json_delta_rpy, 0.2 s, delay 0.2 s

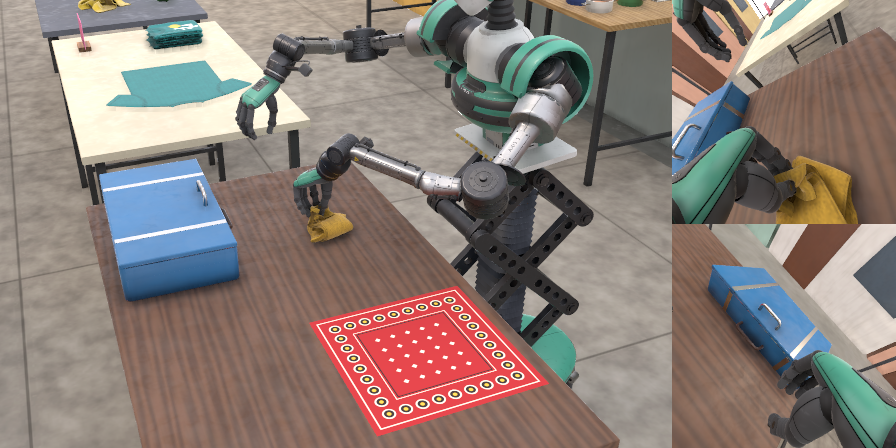R 571 -242 179, 0 -2 -100, 97 25 0, 34, tips 15 23 124, 21 71 125, 4 71 126, -12 71 122, -28 74 109. L 506 -22 50, 0 0 -100, -43 90 0, 1, tips 15 -34 124, 21 -50 126, 4 -51 125, -13 -48 122, -28 -49 109. Base. Camera 1061 1548 960, -31 -81 -50, -93 37 -2

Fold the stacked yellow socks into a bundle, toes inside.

{"left": {"grip": 0.71, "thumb": {"thumb_x": 0.6, "thumb_y": 10.6, "thumb_z": -0.7}, "index": {"index_x": -0.2, "index_y": -8.0, "index_z": -1.2}, "middle": {"middle_x": -0.1, "middle_y": -6.0, "middle_z": -0.7}, "ring": {"ring_x": 1.6, "ring_y": -2.7, "ring_z": -0.8}, "little": {"little_x": 0.3, "little_y": -6.0, "little_z": -1.8}}}
